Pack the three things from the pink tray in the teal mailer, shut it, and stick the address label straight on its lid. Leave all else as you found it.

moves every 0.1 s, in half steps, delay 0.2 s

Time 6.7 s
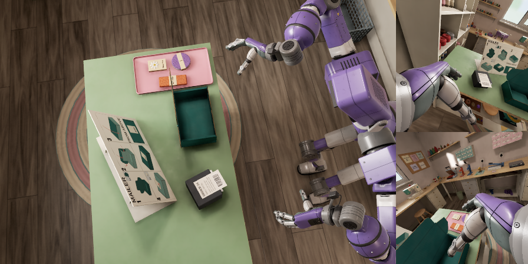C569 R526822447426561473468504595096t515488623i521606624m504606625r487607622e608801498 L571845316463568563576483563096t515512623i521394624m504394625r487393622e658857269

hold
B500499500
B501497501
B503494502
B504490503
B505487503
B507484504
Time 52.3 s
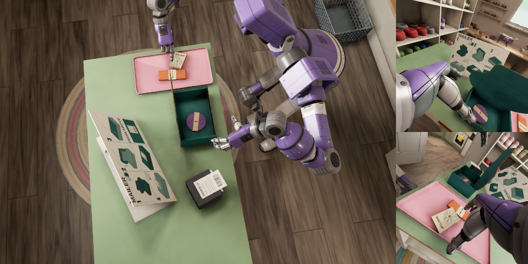C569 R457888502500600500522500402071t518488623i515606624m506543575r490540570e501838575 L515845385451568555562483577096t515512623i521394624m504394625r487393622e609857356

R478470492502504484500t499511501i500489502
R470462482504506476500t500511500i500488500
R472464474504506472500t500504500i500495500
R482478462504506468500t500504500i500497500
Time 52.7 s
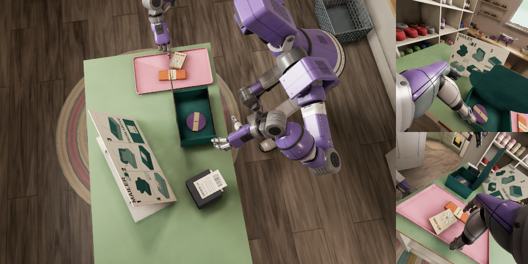C569 R454883501508600501520499402055t515499625i515595626m506543574r490540567e498837572 L515845385451568555562483577096t515512623i521394624m504394625r487393622e609857356

R494494454506506466500t500504500i500497500r500500499
R502510452506508466500t500510500i500491500m500500498r500500498
R508520454504508466500t499500500i500501500m500501500r500500499
R512526460504508466500t500498500i500501500m500500501r500500501
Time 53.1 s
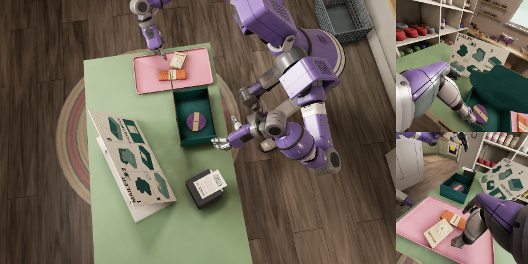C569 R452880492535594504514499401043t515507625i515587626m506543574r490540566e488834556 L515845385451568555562483577096t515512623i521394624m504394625r487393622e609857356

R514530460506508466500r500500501
R516534460506506468500
R516534462504506472500
R514532470502506478500
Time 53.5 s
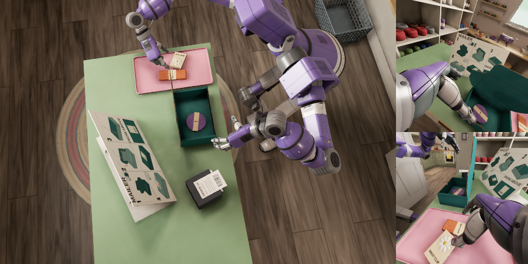C569 R455885484555584505509500400045t515506625i515588626m506543575r490540566e484837548 L515845385451568555562483577096t515512623i521394624m504394625r487393622e609857356

R510528478502504484500
R506516488
hold
hold
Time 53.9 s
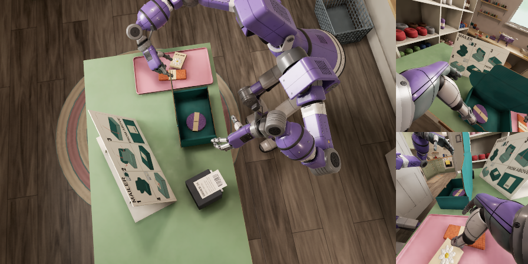C569 R459891478567574505506501400045t515505625i515588626m506543575r490540566e481843540 L515845385451568555562483577096t515512623i521394624m504394625r487393622e609857356

R500498502500502500500t500499500i500501500
R500488510500508500500t500497500i500503500
R500474520498516500500
R500458530498526500500
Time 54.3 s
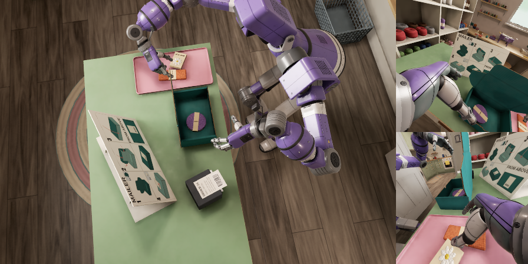C569 R459890478567574504505501400046t515505625i515589626m506543575r490540566e481843541 L515845385451568555562483577096t515512623i521394624m504394625r487393622e609857356

R500450538498534498500
R498450540500538498500
R498458540500538498500
R496472536498538500500
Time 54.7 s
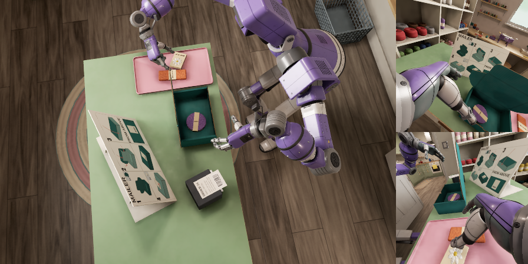C569 R458880485566574487481500402050t515503625i515591626m506543575r490540566e488838557 L515845385451568555562483577096t515512623i521394624m504394625r487393622e609857356

R496486536498538500500
R494492536498540498500
R494494534498538498500
R496494532500538500500
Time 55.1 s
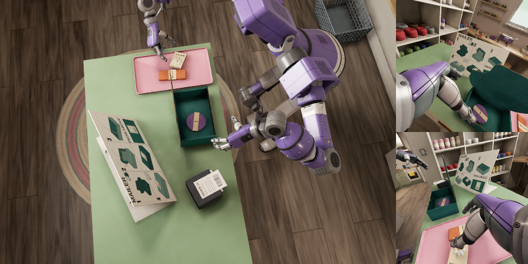C569 R457876492560573468454499411050t515503625i515591626m506543575r490540566e498837572 L515845385451568555562483577096t515512623i521394624m504394625r487393622e609857356

R496494532500538500500
R496494532498538498500
R494494534498540498500
R496494534500540500500
